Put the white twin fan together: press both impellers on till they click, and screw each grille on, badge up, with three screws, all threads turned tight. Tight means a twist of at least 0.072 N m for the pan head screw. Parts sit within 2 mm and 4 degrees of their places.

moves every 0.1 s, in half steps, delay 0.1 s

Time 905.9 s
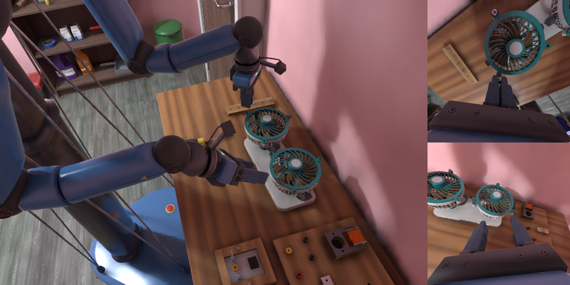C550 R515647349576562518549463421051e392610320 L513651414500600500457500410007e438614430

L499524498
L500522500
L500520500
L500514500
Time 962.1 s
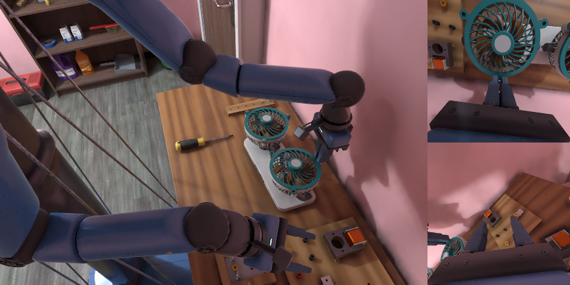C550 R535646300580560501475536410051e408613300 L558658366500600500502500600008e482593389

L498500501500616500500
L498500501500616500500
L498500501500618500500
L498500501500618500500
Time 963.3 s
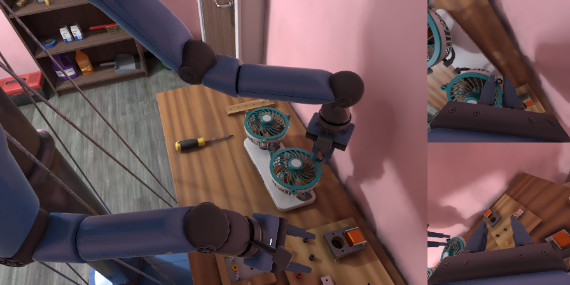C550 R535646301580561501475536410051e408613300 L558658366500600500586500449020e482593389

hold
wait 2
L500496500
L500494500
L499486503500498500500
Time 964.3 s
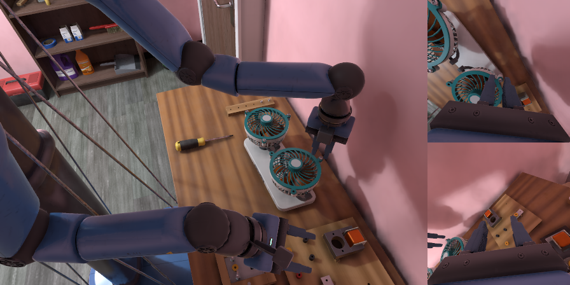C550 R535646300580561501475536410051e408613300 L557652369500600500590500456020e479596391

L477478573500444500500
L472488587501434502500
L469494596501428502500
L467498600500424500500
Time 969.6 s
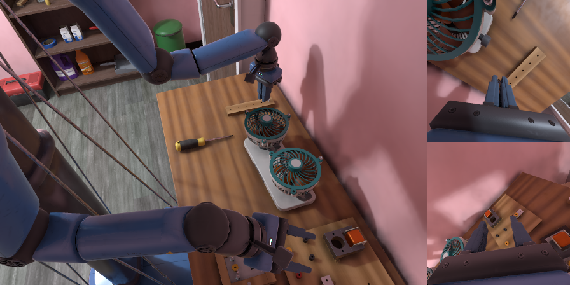C550 R535646301580560501475536410051e408613300 L529663434500600500426500567008e451612414

L498428419498434501500
L497434417500430500500
L498446412499428498500
L499462406498424497500
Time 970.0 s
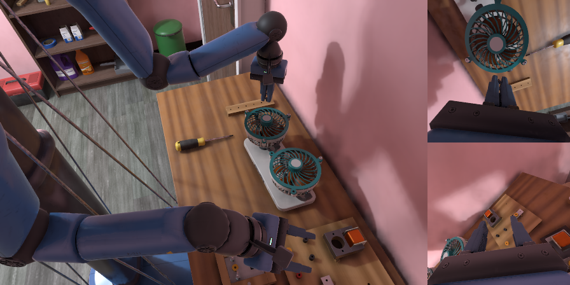C550 R535646301580560501475536410051e408613300 L528649415501600500402501520008e451613409

L499480402498420497500
L496494399497416499500
L497506396497412502500
L496512399498414504500
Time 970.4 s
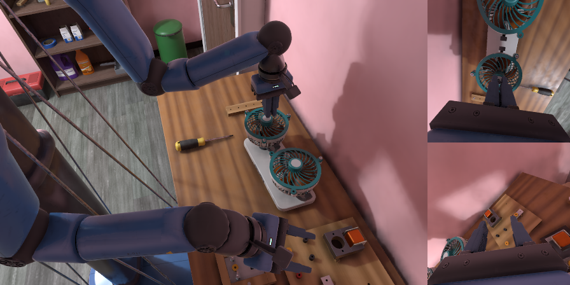C550 R535646301580560501475536410051e408613300 L527647393502600500409502458008e451613403

L496514409498422504500
L498512422498434501500
L498508441500450500500
L497504461500466500500
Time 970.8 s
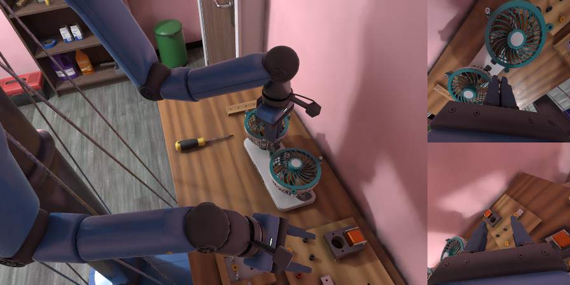C550 R535646300580561501474536410051e408613300 L527650375500600501441500420008e453612398

L498502479499482498500
L500502493497492499500
hold
L500500500500500500500
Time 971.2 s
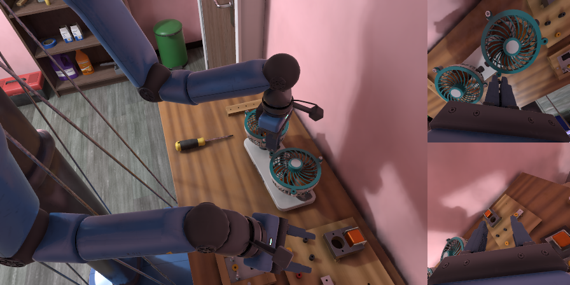C550 R535646301580560501475536410051e408613300 L527650372500600499448500415008e453611397

hold
L500498500
hold
hold
L500500500
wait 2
L500504500
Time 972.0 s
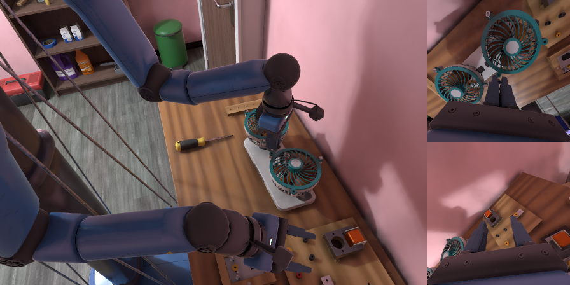C550 R535646301580560501475536410051e408613300 L527650372500600500448500415008e453611397

L500510500
L497516499
L497520499
L500520500
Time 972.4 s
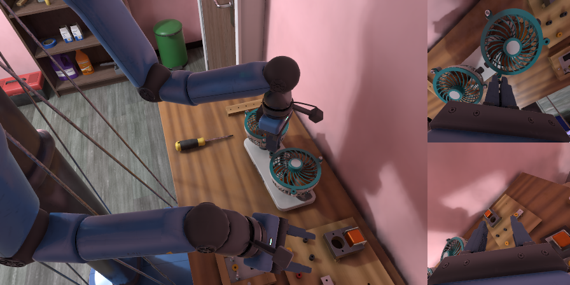C550 R535646301580560501475536410051e408613300 L527653372500600500448500415008e452612397

L500518500
L500516500
L498514501
L498510501
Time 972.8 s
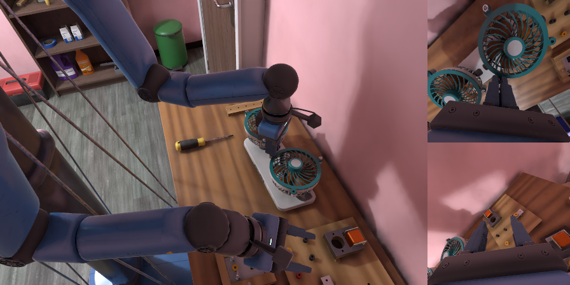C550 R535646301580561501475536410051e408613300 L527657372500600500448500415008e452612397

L500506500
hold
L500508500501500502500
hold
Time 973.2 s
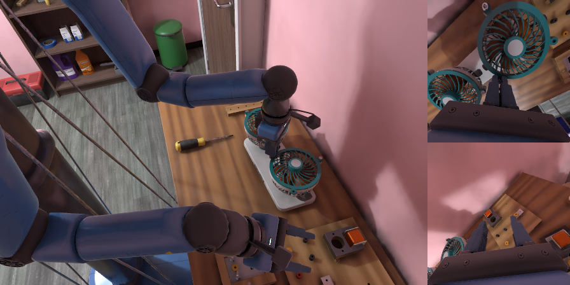C550 R534646301580560501475536410051e408613300 L527657372500600500448500415008e452612397

hold
L500502500
L500498500
hold
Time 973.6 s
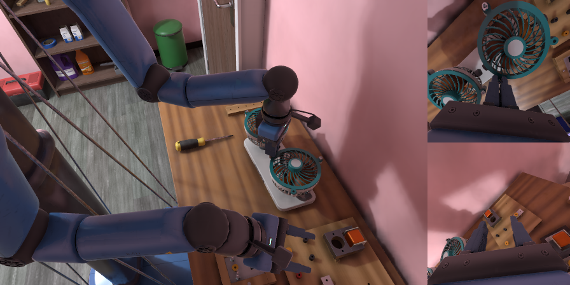C550 R535646301580560501475536410051e408613300 L527657372500600500448500415008e452612397

L501498497
hold
L500502500
L500504500
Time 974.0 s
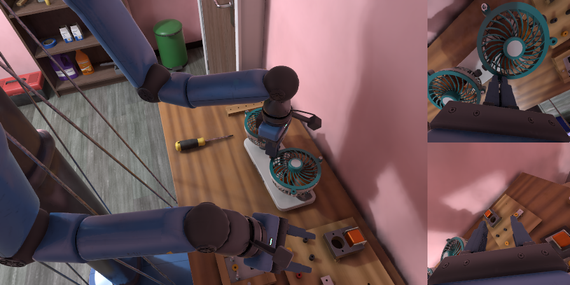C550 R535646301580560501475536410051e408613300 L527657372500600500448500415008e452612397

L500506500
hold
hold
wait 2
L500502500500550500500
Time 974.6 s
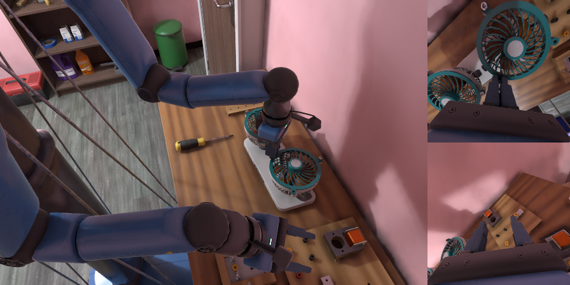C550 R535646301580560501475536410051e408613300 L527658372500600500448500415008e452612397

L501502502500600500500
L501502502500616500500
L501502502500616500500
L501502502498618501500
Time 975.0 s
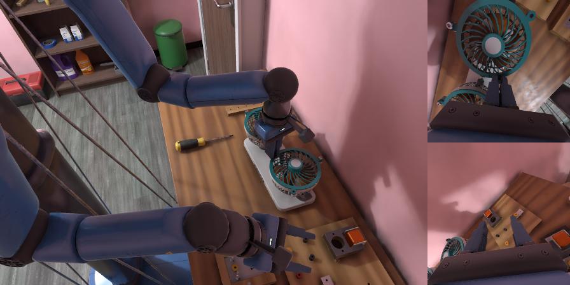C550 R535646300580560501475536410051e408613300 L527658372500600501405500469008e452612397

L501502502498618501500
L501502502500618500500
L503502501500618500500
L503502501500618500500
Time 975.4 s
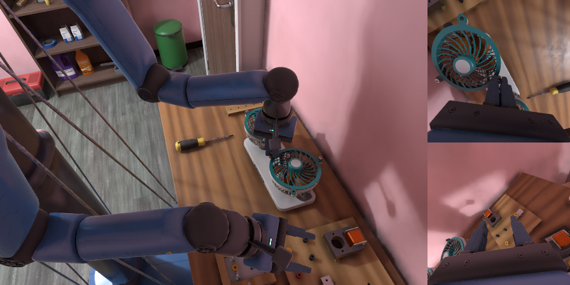C550 R535646300580560501475536410051e408613300 L527658372500600500416500555008e452612397

L503502501499618498500
L503500501500616500500
L503500501500618500500
L503500501500618500500
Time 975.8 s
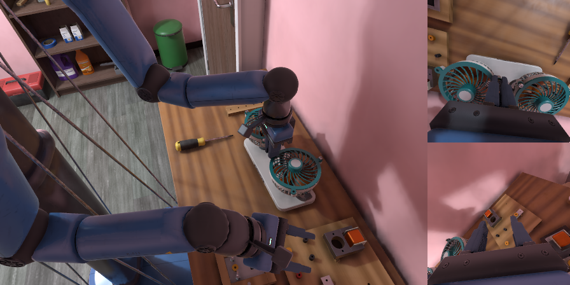C550 R535646301580560501475536410051e408613300 L527658372499600500490500600008e452612397

L502500499499618498500
L502500499499618498500
L502500499500618500500
L502500499500616500500
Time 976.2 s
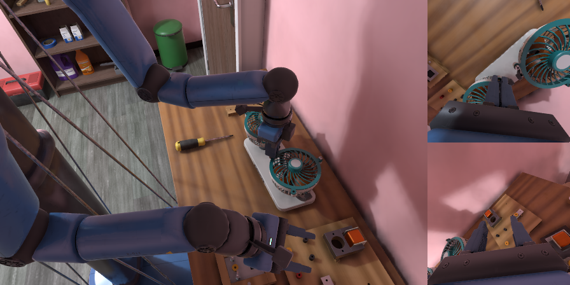C550 R535646301580560501475536410051e408613300 L527658372500600500572500570008e452612397

L502500499500616500500
L502500499500618500500
L502500499498618501500
L502500499498616501500
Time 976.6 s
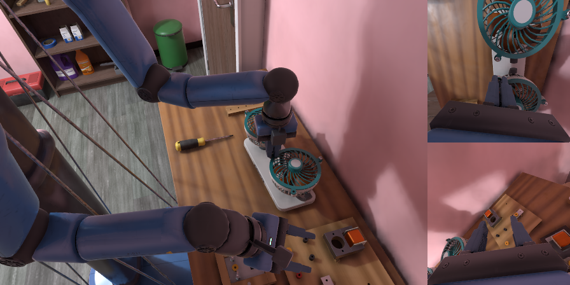C550 R535646301580560501475536410051e408613300 L527658372500600501599500487008e452612397

L500500500499608498512
L500500500499568498500
L500500500500524500500
hold
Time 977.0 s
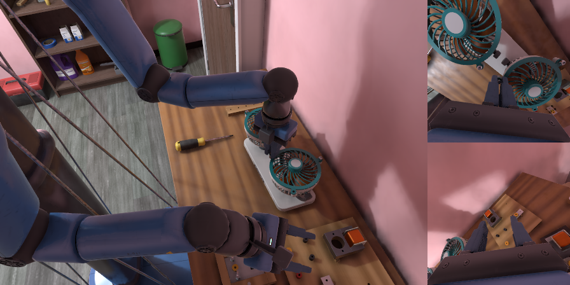C550 R535646301580560501475536410051e408613300 L527658372500600500572500431020e452612397

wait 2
L500498500
L500494500
L499486503500498500500
L501478509500492500500
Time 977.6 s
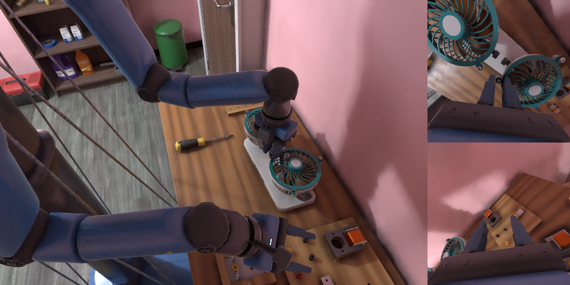C550 R535646301580560501475536410051e408613300 L527657372500600500572500431020e452612397

L503470522500482500500
L504466538500470500500
L506470562500454500500
L509478581500440500500
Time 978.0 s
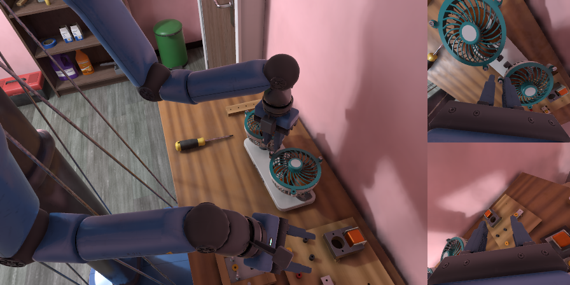C550 R535646300580560501475536410051e408613300 L528650379500600500584500445020e453612399

L511488594500428500500
L512494603500418500500
L512498610501414502500
L515500611501416502500
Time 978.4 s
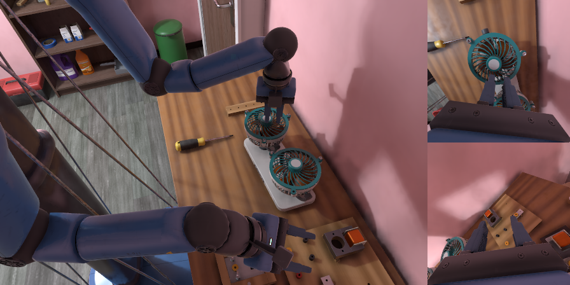C550 R535646301580560501475536410051e408613300 L530648400500600500600500500020e454612406

L513504608502418499500
L510512604502418499500
L511524599500424500500
L511538591500430500500
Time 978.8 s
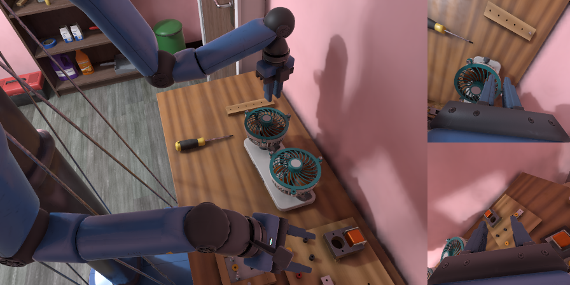C550 R535646301580560501475536410051e408613300 L533650424500600499580500560020e456611413

L509558581503436501500
L509572574503442501500
L509580566502448499500
L508582562502452499500
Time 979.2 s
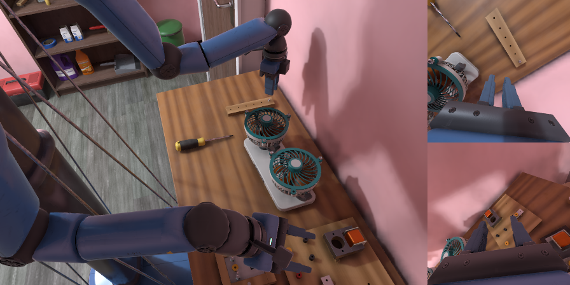C550 R535646301580560501475536410051e408613300 L535664442499600500544501590020e459609419

L505574554502458499500
L504564545502464499500
L505548533502474499500
L503530522500484500500
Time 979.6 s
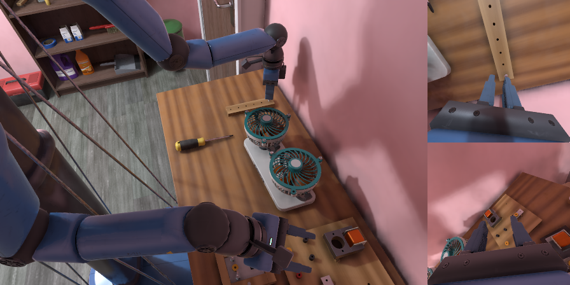C550 R535646301580560501475536410051e408613300 L536680453499600500514500599020e464606424

L501516512500492500500
L501506504502496499500
hold
hold
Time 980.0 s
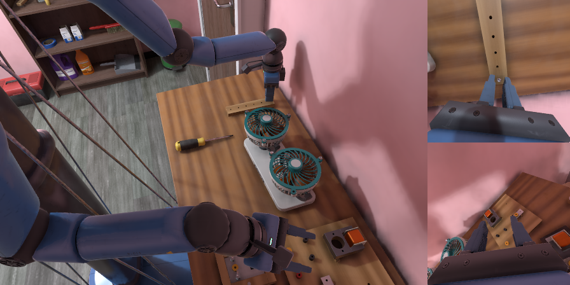C550 R535646301580561501475536410051e408613300 L536683456500600500508500600020e465605425

hold
hold
hold
L503506501
L503512501
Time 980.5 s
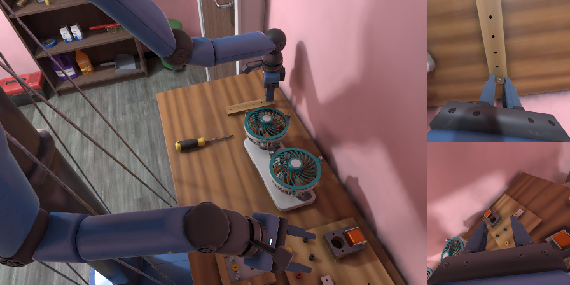C550 R535646301580560501475536410051e408613300 L536683456500600501508499600020e465604425

L500512500
L500512500
hold
hold
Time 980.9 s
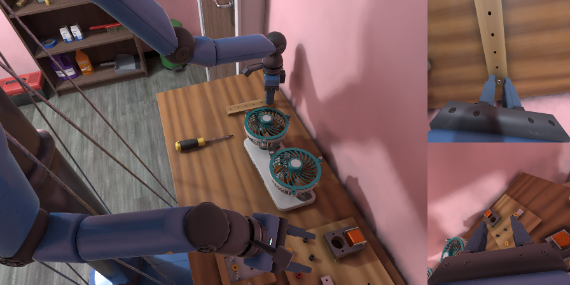C550 R535646301580561501475536410051e408613300 L537686456500600501508500600020e466604426

L500500500499500498480
hold
hold
L500498500
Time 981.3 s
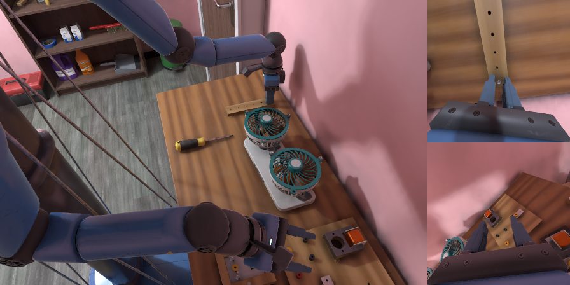C550 R535646301580560501475536410051e408613300 L537686456500600500508500600009e466604426

hold
hold
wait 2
L500492500
L500486500
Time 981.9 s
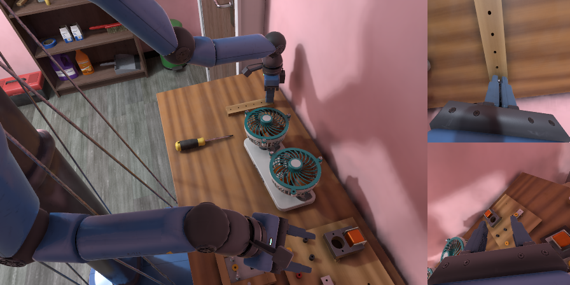C550 R535646301580560501475536410051e408613300 L537685456501600500508500600008e466604426

L499488498
L499492496498498501500
L499486488498492501500
L501476480501486502500
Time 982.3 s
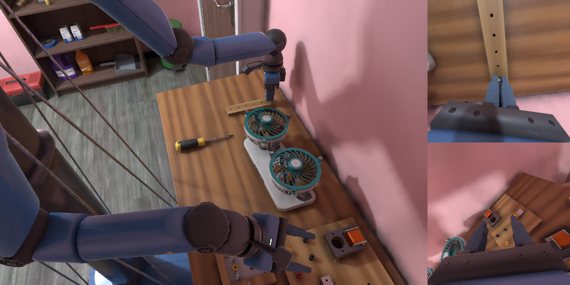C550 R535646301580560501475536410051e408613300 L537682455500600499505501600008e465605425

L499462467501480502500
L500446454500472500500
L499434442500464500500
L499424435500460500500
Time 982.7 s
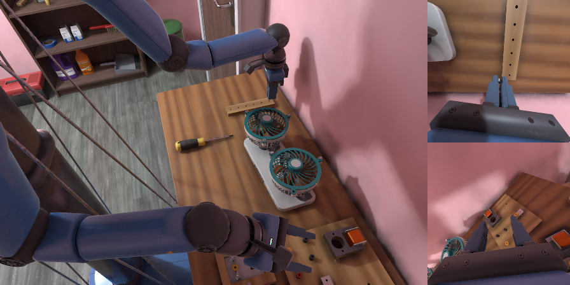C550 R535646301580561501475536410051e408613300 L537671445500600500484500599008e461608420

L500420432498458501500
L500420430498456501500
L501426427498454501500
L500432422498452501500
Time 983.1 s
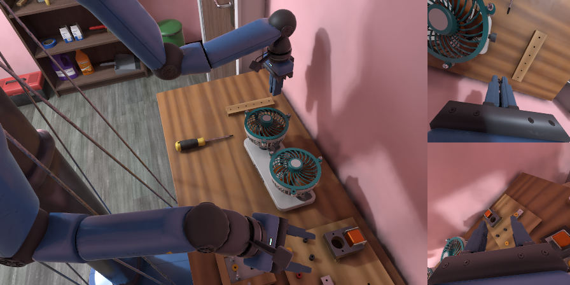C550 R535646301580560501475536410051e408613300 L537654430500600500452500588008e460609414

L500446415500448500500
L500460408500442500500
L500476403498438501500
L501486398499436498500
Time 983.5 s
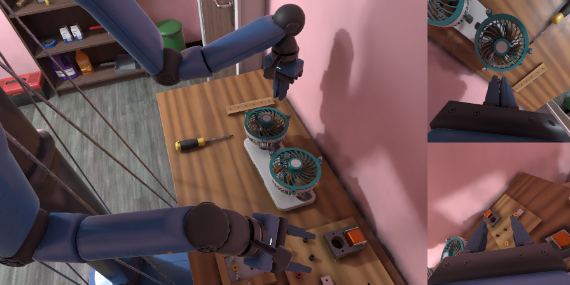C550 R535646301580560501475536410051e408613300 L537644410500600500420500560008e460609408

L501494395499434498500
L500500393498432501500
L499502392498432501500
L501504391498432501500
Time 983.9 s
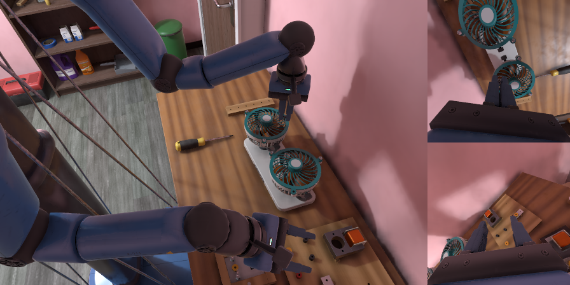C550 R535646301580561501474536410051e408613300 L537644386500600500401500513008e462608400

L500508393498432501500
L500510393500432500500
L500514396499432498500
L500516401499436498500
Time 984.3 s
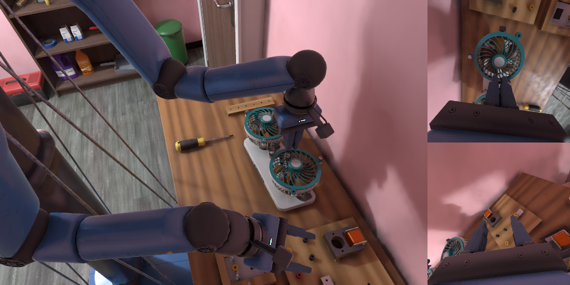C550 R535646301580561501474536410051e408613300 L537646362500600500408500462008e465605390

L500516411500442500500
L500512422500450500500
L501508444497464499500
L500506464497476499500
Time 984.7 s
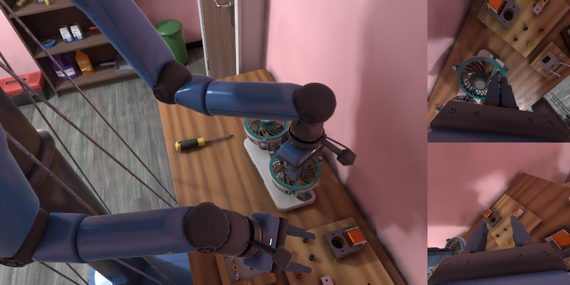C550 R535646300580561501474536410051e408613300 L537650345500600500428500431008e468602383

L499502481500486500500
L499500491500494500500
hold
L500500500
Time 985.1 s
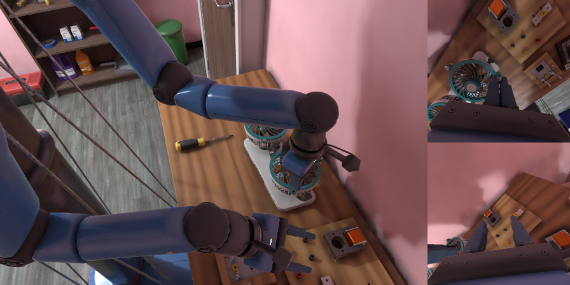C550 R535646301580560501475536410051e408613300 L537650342500600500432500426008e468601381

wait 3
L498504501
L498510501
L497518502
L496522501
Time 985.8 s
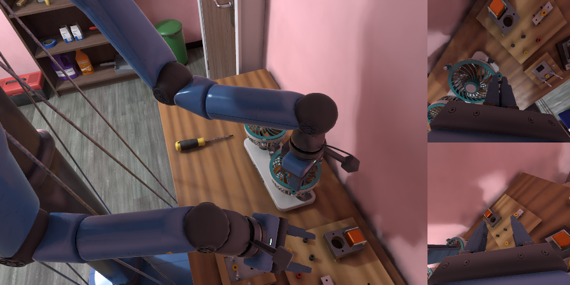C550 R535646301580560501475536410051e408613300 L537652342500600500432500426008e468601381

L497520499
L500516500
L500510500
L500506500
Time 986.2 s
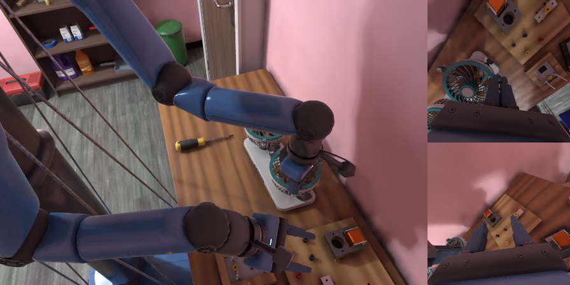C550 R535646301580560501475536410051e408613300 L536656342500600500432500426008e467602382

hold
L502500499
hold
L502500499
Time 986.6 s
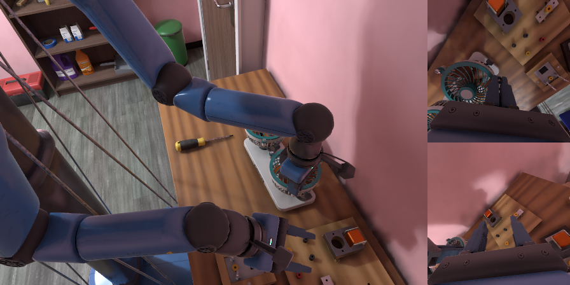C550 R535646301580560501475536410051e408613300 L537656342500600500432500426008e467601381

L501502502
L501504502
L500506500
L499506498
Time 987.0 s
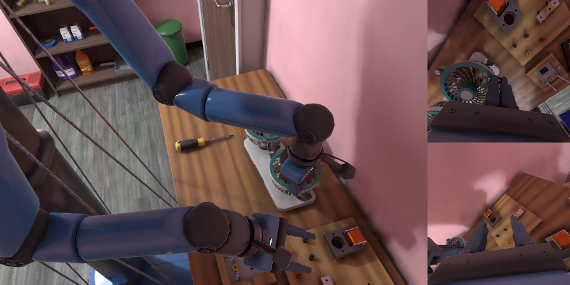C550 R535646301580560501475536410051e408613300 L537657342500600500432500426008e468601382

hold
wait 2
L498502501
L498498501500500500500
L497496499
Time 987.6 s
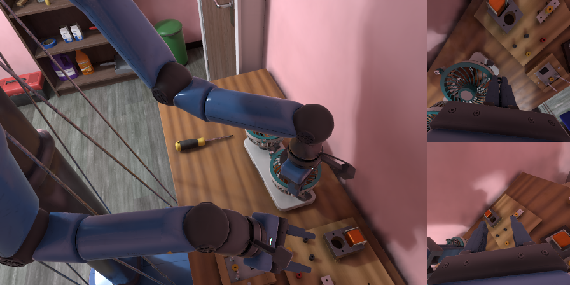C550 R535646301580561501475536410051e408613300 L537657342500600500432500426008e467601382

L499496498
L500500500
L500502500
L500504500
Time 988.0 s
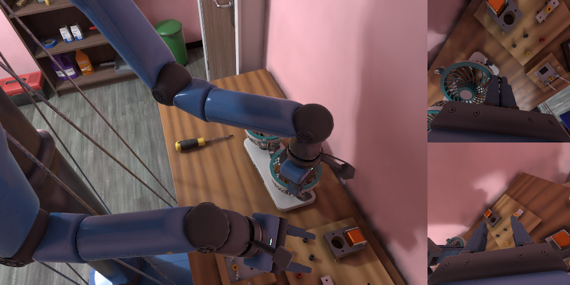C550 R535646301580560501475536410051e408613300 L537657342500600500432500426008e467601381

L500506500
hold
hold
L500500500500550500500
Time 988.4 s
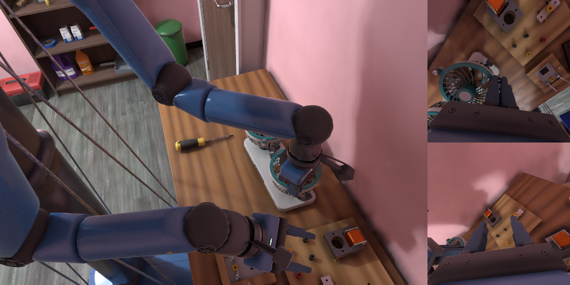C550 R535646301580560501475536410051e408613300 L537658342500600500432500426008e467601382

L500500500500600500500
L500500500500616500500
L500500500500616500500
L500500500500616500500
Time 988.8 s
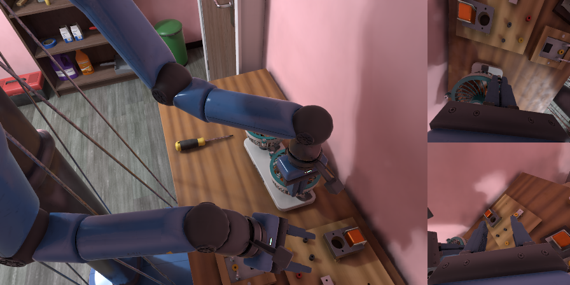C550 R535646301580560501475536410051e408613300 L537658342500600500401500488008e467601382

L500500500500616500500
L500500500500616500500
L500500500500618500500
L500500500500618500500
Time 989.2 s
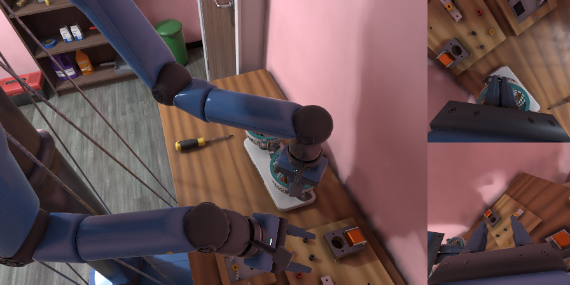C550 R535646301580560501475536410051e408613300 L537658342500600500428501570008e467601382

L500500500500618500500
L500500500502616499500
L500500500502616499500
L500500500500618500500
